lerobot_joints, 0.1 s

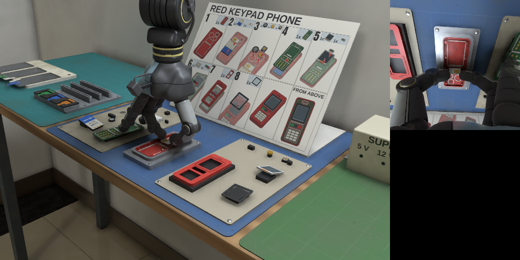R joints 28 48 13 104 -20 30 -72, 682 -214 22, 0 0 -100, 33 95 0, 18, tips 0 -22 158, 30 114 166, 0 19 160, -30 115 165. Torso joints 583. Camera -11 -570 398, 84 35 -41, 40 -92 3
{"j1.pos": 27.6, "j2.pos": 47.9, "j3.pos": 12.7, "j4.pos": 104.2, "j5.pos": -20.4, "j6.pos": 30.0, "j7.pos": -72.2, "grip.pos": 12, "thumb_x.pos": 0.0, "thumb_y.pos": -22.1, "thumb_z.pos": 157.6, "index_x.pos": 30.3, "index_y.pos": 113.6, "index_z.pos": 166.2, "middle_x.pos": 0.0, "middle_y.pos": 18.8, "middle_z.pos": 159.6, "ring_x.pos": -30.3, "ring_y.pos": 114.8, "ring_z.pos": 165.3, "t1.pos": 583.1}

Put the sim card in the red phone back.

{"j1.pos": 27.3, "j2.pos": 47.9, "j3.pos": 12.6, "j4.pos": 104.2, "j5.pos": -20.4, "j6.pos": 29.9, "j7.pos": -71.9, "grip.pos": 11, "thumb_x.pos": 0.0, "thumb_y.pos": -21.2, "thumb_z.pos": 157.3, "index_x.pos": 30.3, "index_y.pos": 118.9, "index_z.pos": 161.2, "middle_x.pos": 0.0, "middle_y.pos": 17.8, "middle_z.pos": 159.2, "ring_x.pos": -30.3, "ring_y.pos": 119.9, "ring_z.pos": 160.6, "t1.pos": 583.1}
